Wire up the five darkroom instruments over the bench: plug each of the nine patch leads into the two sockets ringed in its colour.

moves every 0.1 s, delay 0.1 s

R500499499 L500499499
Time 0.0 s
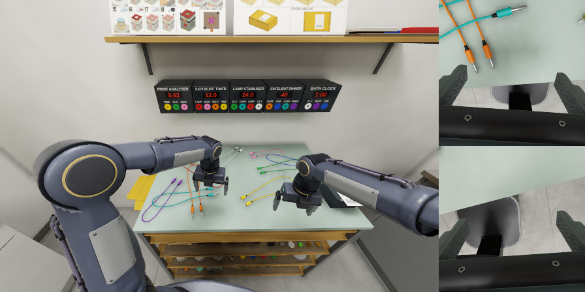C537 R569632323500600500599500484110e583541253 L492632344500600500599500484110e448542288 E509536

R500497499 L500497499
R499491499e500492501 L500491499e500492500
R499483499e500483501 L499483499e500483501
R499476499e500477501 L499476499e500477500
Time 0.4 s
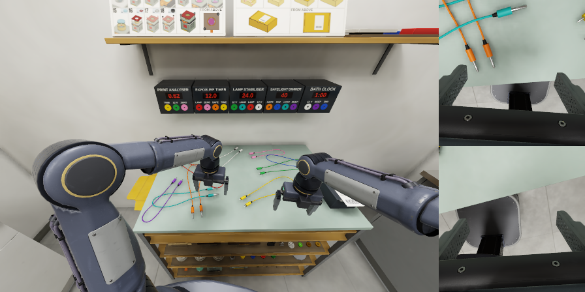C537 R569632323500600500599500484110e583541253 L493632344500600500599500484110e448542288 E509536

R500473499e500477499 L499473499e500477499
R500473499e500478499 L500473499e500478499
R500476499e500478500 L500476499e500478500
R499478499e500478501 L500479499e500479501
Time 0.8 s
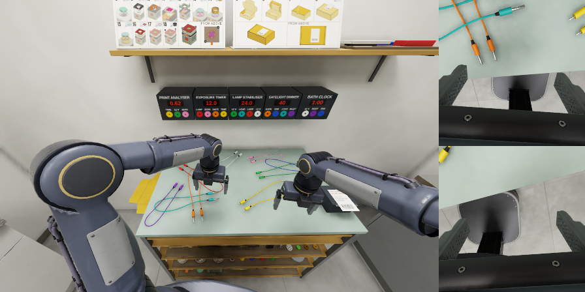C537 R569630323500600500599500484110e583541252 L493630344500600500599500484110e448542287 E509536

R499479499e500478501 L499479499e500479501
R499478499e500479501 L499478499e500479501
R500478499e500478501 L500478499e501478501
R500482500e500478503 L500482499e502478502
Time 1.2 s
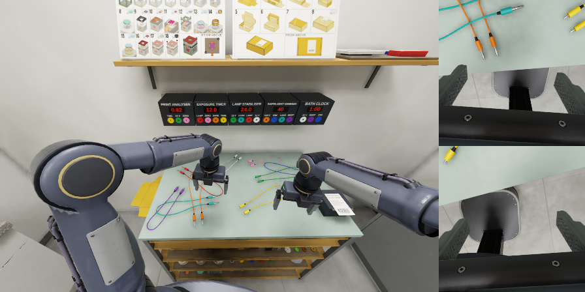C537 R569630323500600500599500484110e583541252 L492630344500600500599500484110e448542287 E509536

R500491499e500485504 L500491499e502485503
hold
hold
hold
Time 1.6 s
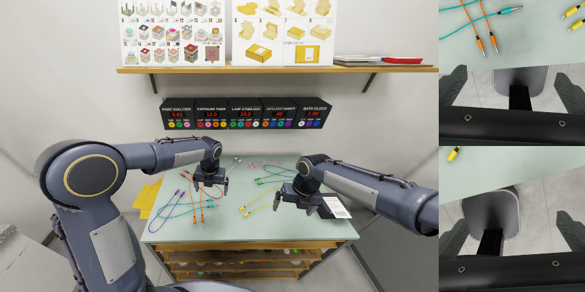C537 R569633323500600500599500484110e583541253 L492633344500600500599500484110e448542288 E509536

R499498499
hold
B500498503
B498493511
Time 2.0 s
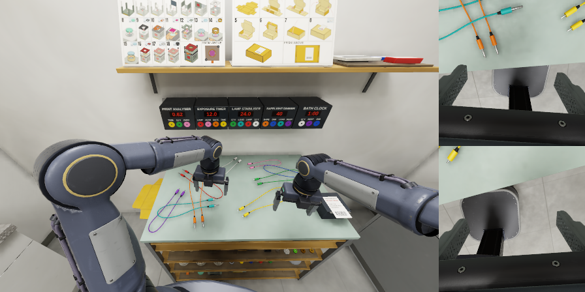C537 R569632323500600500599500484110e583541253 L493632344500600500599500484110e448542288 E509536

B497487521
B496480531
B495474540
B493468550
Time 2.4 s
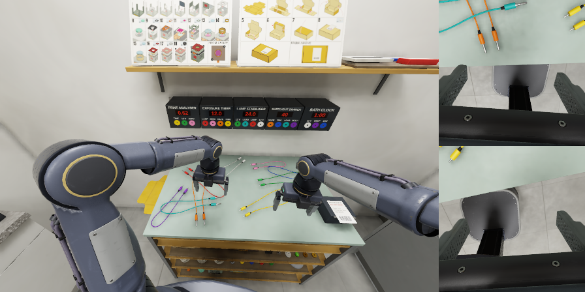C537 R569632323500600500599500484110e583541253 L493632344500600500599500484110e449542288 E509536

B493463558
B492458565
B492454572
B491451576
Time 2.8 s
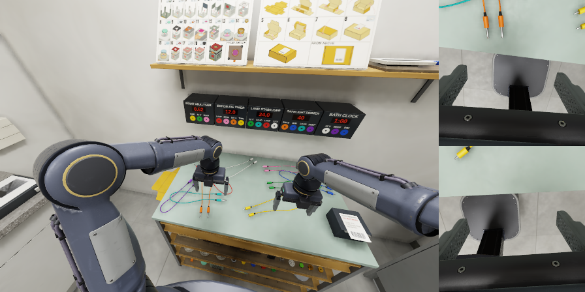C537 R569632323500600500599500484110e583541253 L493632344500600500599500484110e448542288 E509536

L500499499 B491449580
B491448581
B492446585
B491446584
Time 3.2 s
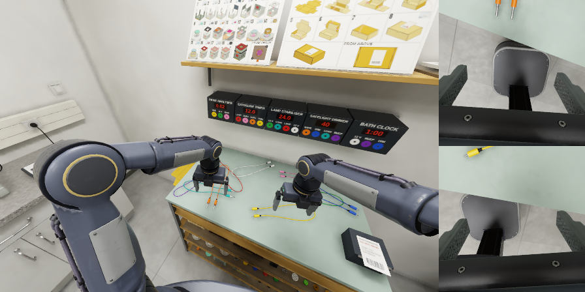C537 R569632323500600500599500484110e583541253 L493632345500600500599500484110e448542288 E509536

B491446585
B491448581
B492451576
B492454570
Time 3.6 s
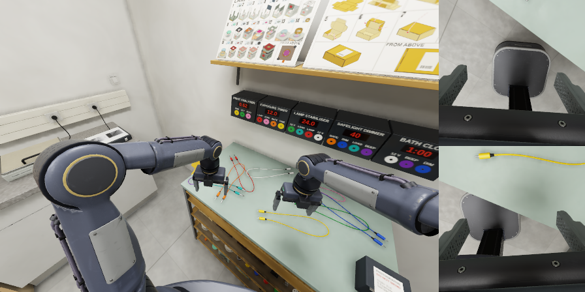C537 R569632323500600500599500484110e583541253 L492632345500600500599500484110e448542288 E509536

B492458565
B493462560
B494467552
B495473542
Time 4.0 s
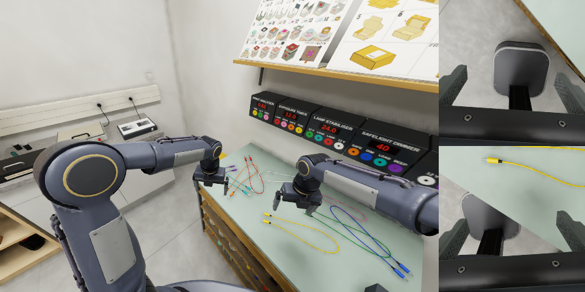C537 R569632323500600500599500484110e583541253 L492632345500600500599500484110e448542288 E509536

B495479534
B497485524
B498492513
hold
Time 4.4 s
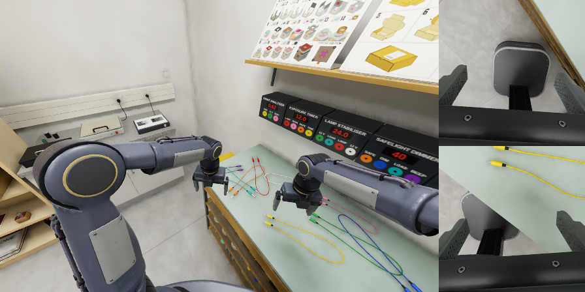C537 R569632323500600500599500484110e583541253 L492632344500600500599500484110e448542288 E509536

hold
hold
hold
hold
E496506
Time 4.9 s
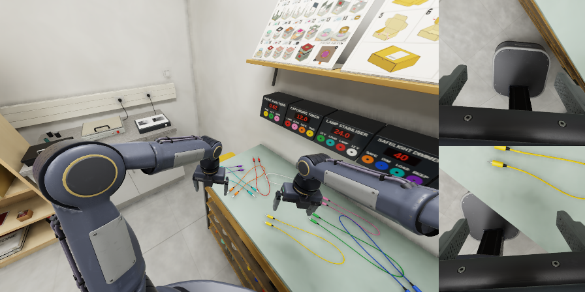C537 R569632323500600500599500484110e583541253 L492632344500600500599500484110e448542288 E509536

E483525
E469546
E461557
E469545
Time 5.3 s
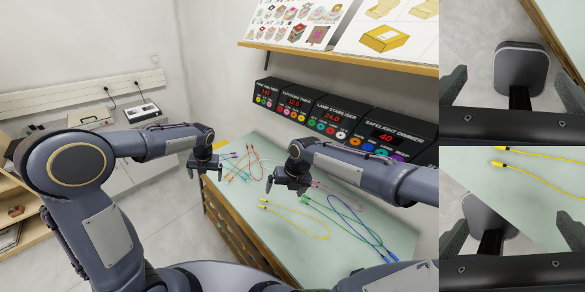C545 R559629330500600500600500494110e580538262 L481629344500600500600500494110e442539284 E504545

hold
hold
hold
hold
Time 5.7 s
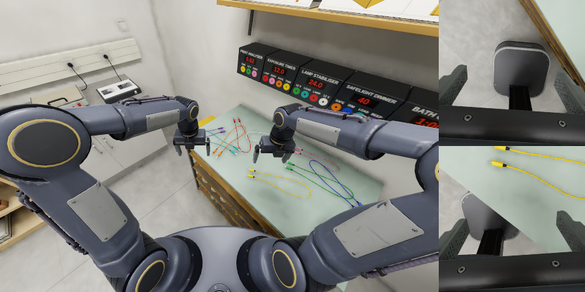C550 R552627335500600500600500500110e578536268 L474627344500600500600500501110e439537281 E500550

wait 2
R506511500502497500484 L507505501497496500486
R512524501504493500460 L515510504494491500464
R518535502506489500460 L522516507491487499500
R521540502508488501460 L526518508490485498460
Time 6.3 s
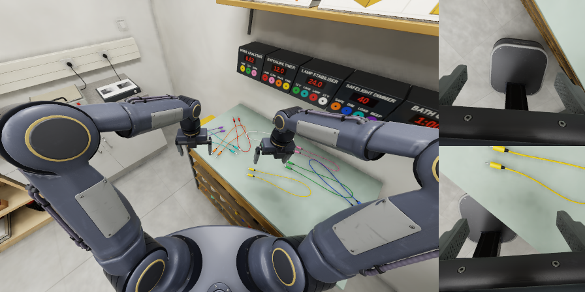C550 R555634336500600503600500507110e579537270 L478630345500600494600500509110e444539288 E500550

R522540503508488501500 L527518509489484498460
R521537505507489501460 L528517510489483497460
R520533508507491501460 L528516511490484497469
R520530509507493502465 L528515512490484496479
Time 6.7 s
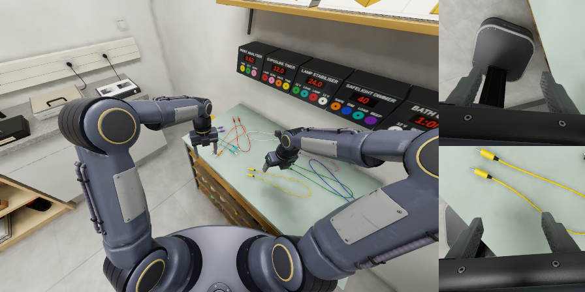C550 R564650338497599513597500524070e581539275 L489638350507598479595500532059e452547301 E500550

R520528510506494502500 L529514513490484495500
R519526511505495501472 L529513515490483494500
R518524513505496501500 L529513515491484494500
R518522514505496501500 L529512515491484493500
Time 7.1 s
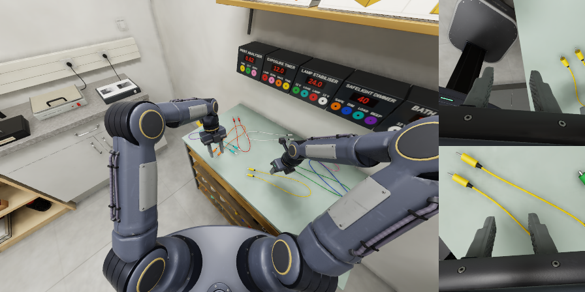C550 R572662343493598521595500532034e586544283 L501644356520593468585500553045e458557312 E500550

R519520515506496502500 L529511516491484493500
R521519517506496502500 L529511517492483492500
R525516519506494502500 L529511516493484492500
R528514522506491502500 L529511516493483491500
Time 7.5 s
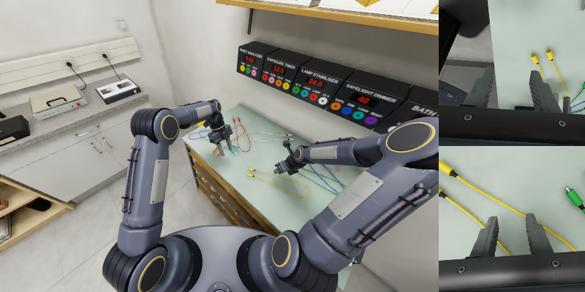C550 R581671350488595528593500538034e595553288 L513649363537586464570500571045e461568320 E500550

R532511526507489503500 L529511516493484491500
R536508530507486504500 L528510517494484491500
R539505531507484504500 L526509515495485491500
R541501532507483504500 L523508514496486491500
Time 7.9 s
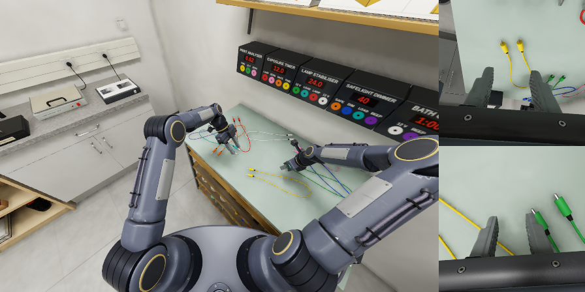C550 R595676362478592533585501553034e612568287 L526653370555576466552501585045e462578325 E500550

R539498532507482504500 L520506512497488492500
R538496531506482505500 L517505511497489493500
R537495529506483505500 L515505510498490494500
R536495528505483505500 L515505509498491494500
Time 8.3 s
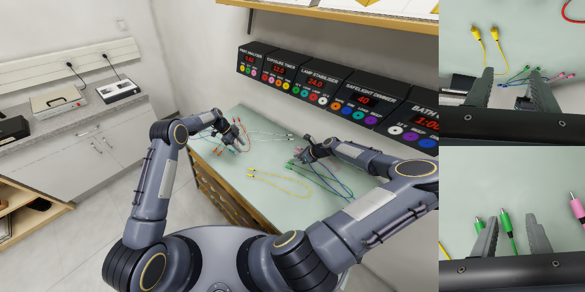C550 R612675375463587533568501573034e622587289 L534656376568568473536500593045e462583328 E500550

R530496524504486504500 L513503507499492494500
R525496520503488503500 L510503506499493495500
R518496513503492502500 L507502504499495497500
R509498506502496501500
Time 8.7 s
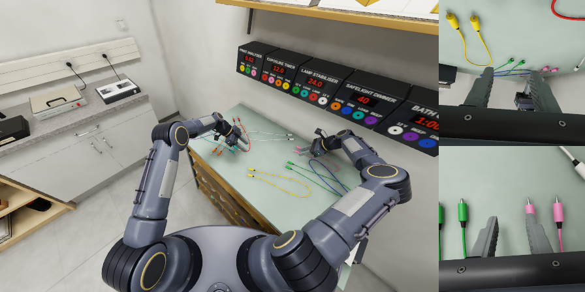C550 R624674385451582529552501585034e619605300 L540658379575562480526500597045e462586329 E500550

hold
hold
hold
hold
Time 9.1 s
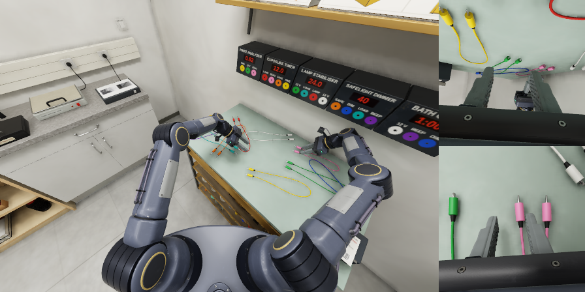C550 R625674386450582529550500586034e619606301 L540658379576562480525500597045e462586329 E500550

R499498499
R498497499 L498499498
hold
L498498498
hold
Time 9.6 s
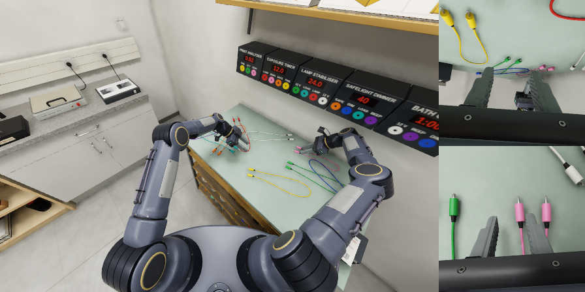C550 R625674386450582529550500586034e619605301 L540658379576562480525500597045e462586329 E500550

hold
R497506504
R495513508
R494517510
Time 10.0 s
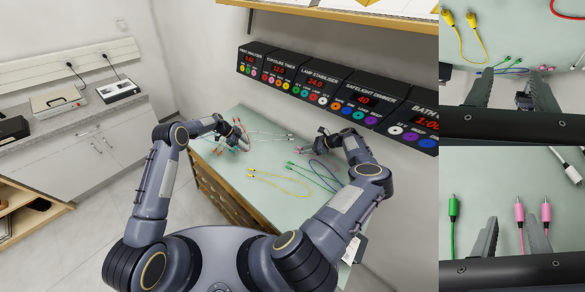C550 R624676387450582529550500586034e617608303 L540658379576562480525500597045e461586329 E500550

R495516507
R495513504
R496509501
R497504500
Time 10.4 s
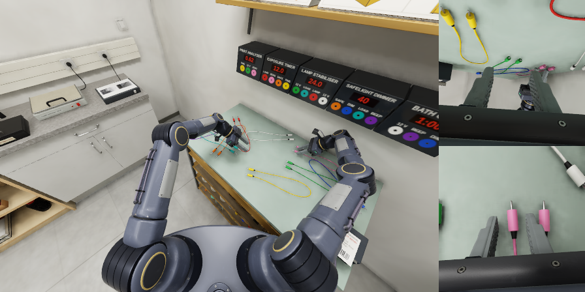C550 R623682390450582529550500586034e615614306 L540658379576562480525500597045e461586329 E500550

R498501499
hold
R499498498500500500466
hold
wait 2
